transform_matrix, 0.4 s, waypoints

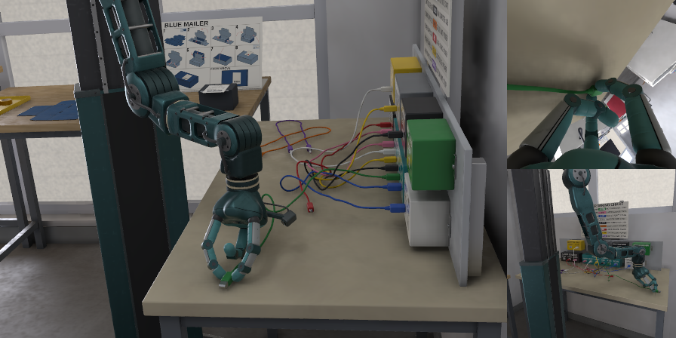R 473 123 9, 55 -34 -77, 65 -40 64, 24, tips 0 29 107, 14 8 151, -13 8 150. Base. Camera 1477 -35 554, -92 20 -33, 23 97 -7
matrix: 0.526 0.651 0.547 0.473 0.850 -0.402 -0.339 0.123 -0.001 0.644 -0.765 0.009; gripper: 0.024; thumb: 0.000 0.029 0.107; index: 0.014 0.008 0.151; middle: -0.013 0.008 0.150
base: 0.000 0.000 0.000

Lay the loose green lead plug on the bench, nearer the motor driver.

matrix: 0.526 0.651 0.547 0.473 0.851 -0.402 -0.339 0.123 0.000 0.644 -0.765 0.010; gripper: 0.042; index: 0.025 0.014 0.151; middle: -0.025 0.014 0.150
